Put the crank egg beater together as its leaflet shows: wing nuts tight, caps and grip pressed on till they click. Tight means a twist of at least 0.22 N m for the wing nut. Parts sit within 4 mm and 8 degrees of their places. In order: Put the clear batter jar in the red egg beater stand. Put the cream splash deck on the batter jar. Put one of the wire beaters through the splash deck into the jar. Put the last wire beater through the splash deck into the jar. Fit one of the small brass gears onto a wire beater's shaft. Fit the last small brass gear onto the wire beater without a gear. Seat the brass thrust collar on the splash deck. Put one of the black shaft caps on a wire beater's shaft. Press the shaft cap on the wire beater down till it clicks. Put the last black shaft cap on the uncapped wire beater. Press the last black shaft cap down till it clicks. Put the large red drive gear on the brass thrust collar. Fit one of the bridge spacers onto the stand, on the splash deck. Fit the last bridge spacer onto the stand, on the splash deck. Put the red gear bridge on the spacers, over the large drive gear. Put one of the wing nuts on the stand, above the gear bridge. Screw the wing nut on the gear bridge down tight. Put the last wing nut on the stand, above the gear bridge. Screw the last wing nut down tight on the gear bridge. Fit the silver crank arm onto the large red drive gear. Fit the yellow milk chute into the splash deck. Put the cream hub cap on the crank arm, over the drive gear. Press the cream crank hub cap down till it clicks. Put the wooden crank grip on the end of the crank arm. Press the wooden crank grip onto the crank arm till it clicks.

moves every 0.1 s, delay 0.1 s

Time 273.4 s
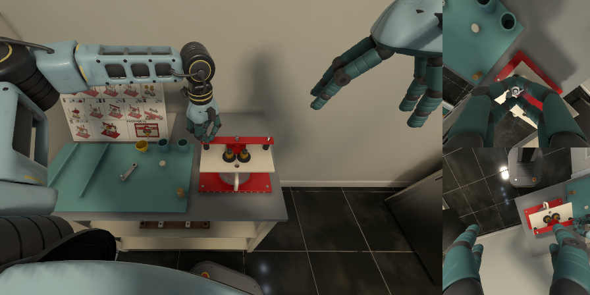C551 R555541305500600500405500530111t519434631i519566631m481566631r481434631e593497240 L487598342501600500582500558000t519505630i519493631m481494630r481506631e416536313

L499500499501583499500
L499500500501583499500i500516492m500515493e498504500
L499500500501583499500i500517492
L499500500501584500500r500483492
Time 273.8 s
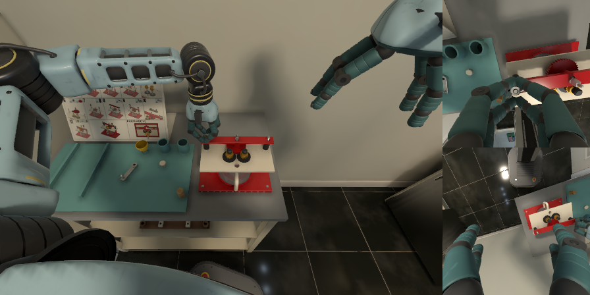C551 R555540305500600500405500530111t519434631i519566631m481566631r481434631e593497240 L487598341501600500596499472000t519504630i519494630m481495630r481506630e416538313

L500500499501584500500t500489496m500515493
L500500500501583500500e501503501
L500500499500583500500
L500500499500575500500
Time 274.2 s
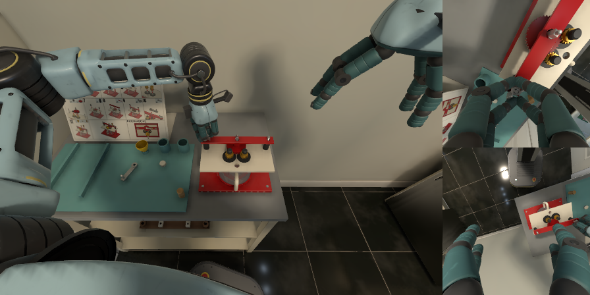C551 R555540305500600500405500530111t519434631i519566631m481566631r481434631e593497240 L487599342501600500548500412000t519504630i519494631m481495630r481506631e416539313

L500496499500534500500i500518491r500482491
L500491500500486500500t500496498i500509496m500506497r500491496
L500488500500447500500e501492499
L500487499499428500500t500491496i500515493m500512494r500485493e500490498
